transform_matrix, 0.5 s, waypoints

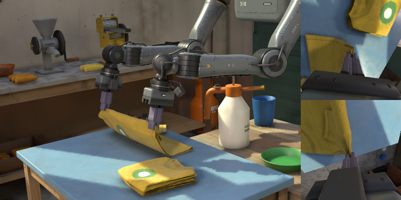R 650 -238 895, 26 1 -97, 96 7 26, 4. L 625 95 895, 26 2 -97, 96 7 26, 4. Base. Camera 1320 1324 1337, -47 -85 -24, -86 50 -6
right matrix: -0.073 0.962 0.261 0.650 0.997 0.072 0.014 -0.238 -0.006 0.262 -0.965 0.895; gripper: 0.004
left matrix: -0.067 0.963 0.259 0.625 0.998 0.066 0.015 0.095 -0.003 0.260 -0.966 0.895; gripper: 0.004
base: 0.000 0.000 0.000

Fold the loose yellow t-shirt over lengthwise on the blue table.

right matrix: -0.072 0.962 0.262 0.651 0.997 0.071 0.013 -0.238 -0.006 0.262 -0.965 0.896; gripper: 0.006
left matrix: -0.068 0.964 0.259 0.625 0.998 0.065 0.017 0.096 -0.001 0.259 -0.966 0.895; gripper: 0.006
